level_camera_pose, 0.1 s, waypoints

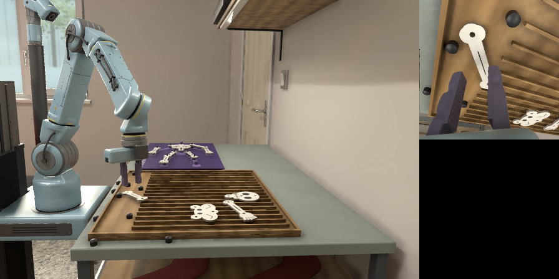R -190 257 815, 4 100 -7, 76 1 65, 27. Base. Camera 1173, 0 18 98, 100 -2 0
R453564454504600493576501565027 B500500500

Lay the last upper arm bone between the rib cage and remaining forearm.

R454570452505600493575501566027
